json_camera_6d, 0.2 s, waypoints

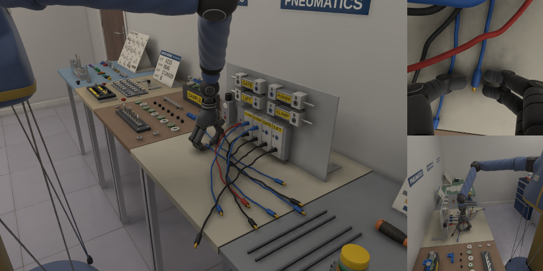R 15 45 1366, -3 87 49, -77 30 -57, 26, tips 0 -25 158, 15 24 160, -15 23 160. Base. Camera 639, -3 -90 -43
{"arm": {"position": [0.015, 0.045, 1.366], "rotation": [0.642, 0.394, -0.658, -0.767, 0.299, -0.568], "gripper": 0.026, "thumb": [0.000, -0.025, 0.158], "index": [0.015, 0.024, 0.160], "middle": [-0.015, 0.023, 0.160]}, "base": [0.000, 0.000, 0.000]}

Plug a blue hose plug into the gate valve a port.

{"arm": {"position": [0.028, 0.054, 1.350], "rotation": [0.642, 0.392, -0.659, -0.766, 0.296, -0.570], "gripper": 0.026, "thumb": [0.000, -0.025, 0.159], "index": [0.015, 0.024, 0.160], "middle": [-0.015, 0.024, 0.160]}, "base": [0.000, 0.000, 0.000]}
